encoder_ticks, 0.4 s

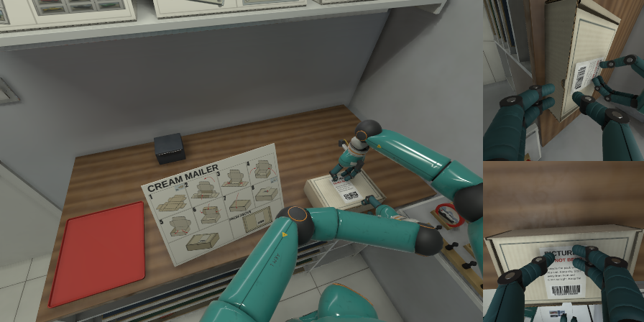R joints 95 42 -76 60 -88 86 -71, 602 -169 930, 0 0 -100, 33 -95 0, 26, tips 0 -22 145, 12 21 146, -12 21 146. L joints 95 -7 -73 74 31 -97 -67, 462 -218 939, 71 2 -71, 67 30 68, 26, tips 0 22 145, 12 -21 147, -12 -21 146. Torso joints 469. Base. Camera 82 197 1605, 65 2 -76, 5 -100 1
3125,2523,1184,2735,1052,3029,1243,26,0,-22,145,12,21,146,-12,21,146,3124,1970,1218,2891,2401,941,1285,26,0,22,145,12,-21,147,-12,-21,146,469,0,0,2048

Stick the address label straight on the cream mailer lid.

3110,2560,1182,2809,1050,3024,1277,30,0,-23,146,12,24,148,-12,22,147,3074,1970,1231,2865,2427,996,1275,26,0,22,145,12,-20,146,-12,-20,146,469,0,0,2048
